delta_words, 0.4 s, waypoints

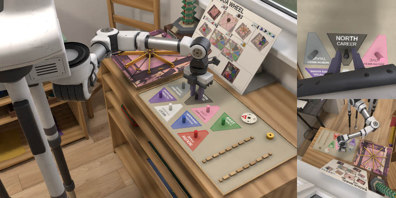R 157 908 1078, -1 100 1, 70 1 -72, 28. Base. Camera 939, -3 65 76, 100 4 0

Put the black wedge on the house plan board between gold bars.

R right 0 tipaway 0 close 28 B500500500
